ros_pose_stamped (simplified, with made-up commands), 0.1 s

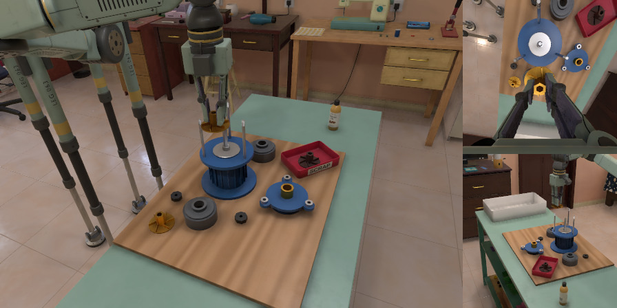R 674 -13 261, 1 0 -100, 87 49 1, 19. Base. Camera 1096 -421 572, -56 59 -58, 76 65 -6
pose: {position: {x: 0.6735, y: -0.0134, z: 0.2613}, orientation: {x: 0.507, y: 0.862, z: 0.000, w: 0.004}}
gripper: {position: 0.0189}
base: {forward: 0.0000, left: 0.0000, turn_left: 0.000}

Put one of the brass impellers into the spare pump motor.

pose: {position: {x: 0.6470, y: 0.0347, z: 0.2529}, orientation: {x: 0.493, y: 0.870, z: 0.001, w: 0.000}}
gripper: {position: 0.0001}
base: {forward: 0.0000, left: -0.0002, turn_left: 0.000}
